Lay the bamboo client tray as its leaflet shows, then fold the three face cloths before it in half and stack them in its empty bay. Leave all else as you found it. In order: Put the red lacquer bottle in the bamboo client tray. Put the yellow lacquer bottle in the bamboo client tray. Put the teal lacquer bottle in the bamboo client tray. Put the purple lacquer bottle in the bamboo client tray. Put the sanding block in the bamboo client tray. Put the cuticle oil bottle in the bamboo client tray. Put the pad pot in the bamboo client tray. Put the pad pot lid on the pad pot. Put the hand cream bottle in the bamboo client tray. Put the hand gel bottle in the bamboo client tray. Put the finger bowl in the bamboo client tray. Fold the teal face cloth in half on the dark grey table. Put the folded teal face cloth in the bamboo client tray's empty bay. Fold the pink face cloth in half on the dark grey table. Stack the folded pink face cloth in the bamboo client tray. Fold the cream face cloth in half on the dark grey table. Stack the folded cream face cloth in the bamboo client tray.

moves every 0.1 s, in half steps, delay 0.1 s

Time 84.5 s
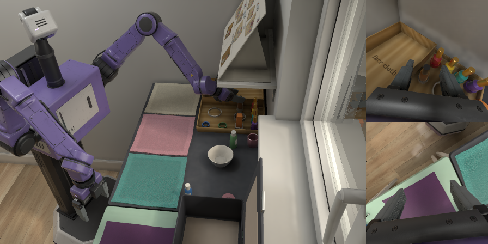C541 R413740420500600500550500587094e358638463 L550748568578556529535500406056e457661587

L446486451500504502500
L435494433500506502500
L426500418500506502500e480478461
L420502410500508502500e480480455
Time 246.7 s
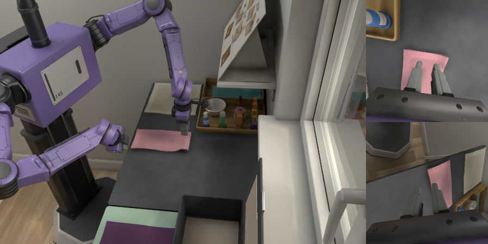C541 R428742495510582557513442581023e363683406 L487752518500600500483500401022e469639576

Le475458443
Le467456432
L502498500e465460432
Le463468434
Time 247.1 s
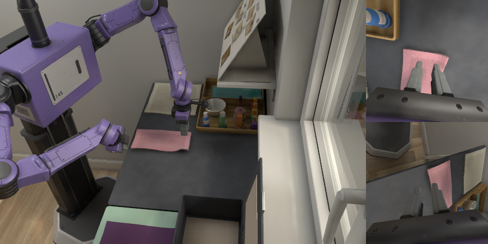C541 R428742495510582557513442581023e363683406 L487752518500600500483500401022e465633568

R500498500 Le465474440
hold
hold
hold
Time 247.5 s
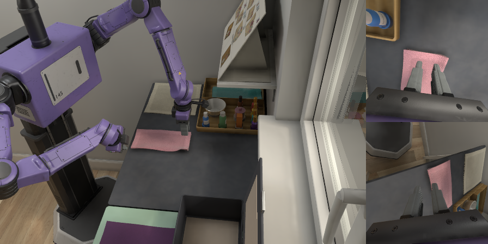C541 R428742495510582557513442581023e363683406 L487752518500600500483500401022e460628557

hold
L498518504500500500540
L496536506500500500540
L494552508500500500540
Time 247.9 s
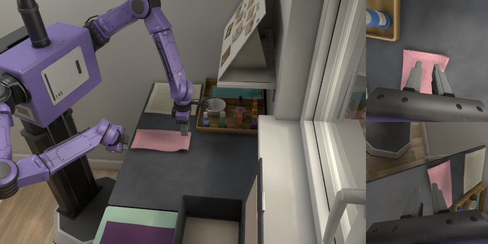C541 R428742495510582557513442581023e362683406 L487754519500600500483500401040e460628557

L496556508500500500515
L496550506
L498540502
L498532500
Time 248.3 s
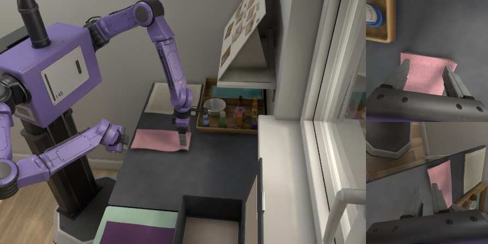C541 R428742495510582557513442581023e362683406 L487763520500600500483500401070e462635554

L500528500
L500518500
hold
L500502500500500500497
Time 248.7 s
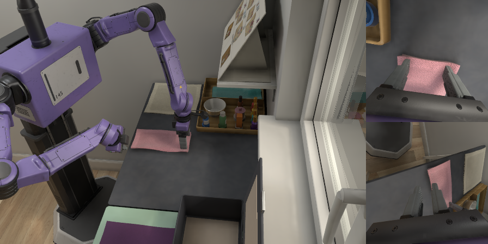C541 R428742495510582557513442581023e362683406 L486767520500600500483500401071e463639552

L500502500500500500509
hold
hold
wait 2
L500502500500500500497
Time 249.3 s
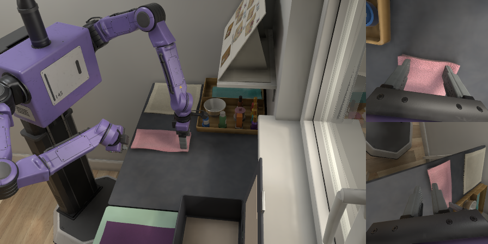C541 R428742495510582557513442581023e362683406 L486767520500600500483500401069e463639552

hold
L500502500500500500497
hold
L500502502500500500497
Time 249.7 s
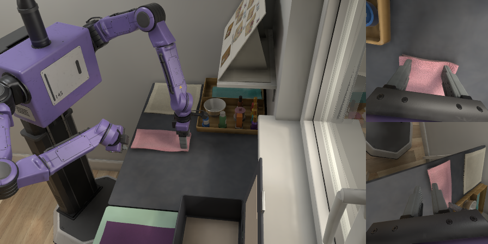C541 R428742495510582557513442581023e362683406 L486767520500600500483500401064e463639552

hold
L500502500500500500497
hold
L500502500500500500497
